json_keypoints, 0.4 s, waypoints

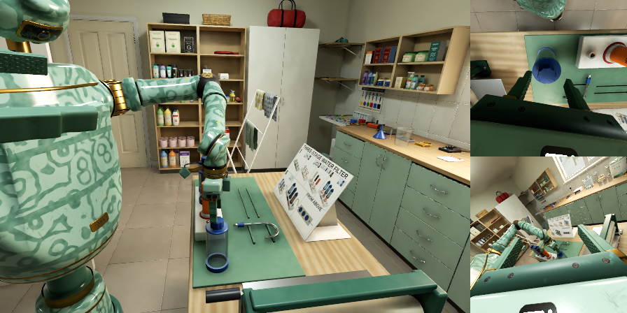R 358 -247 588, 45 89 -7, 82 -44 -36, 110. L 395 173 207, 1 3 -100, -11 99 3, 64. Base. Camera 578 -452 608, -19 93 -33, 98 21 2
{"right": {"points": [303.9, -353.6, 596.7, 304.7, -217.9, 611.7, 411.3, -275.7, 564.5]}, "left": {"points": [394.6, 169.5, 326.8, 390.9, 215.0, 208.0, 399.8, 131.1, 205.6]}, "base": [0.0, 0.0, 0.000]}

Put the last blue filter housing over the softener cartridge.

{"right": {"points": [303.8, -353.3, 596.8, 304.6, -217.7, 611.7, 411.1, -275.4, 564.6]}, "left": {"points": [399.6, 166.3, 292.8, 394.0, 211.1, 173.9, 404.8, 127.5, 171.8]}, "base": [0.0, 0.1, 0.000]}
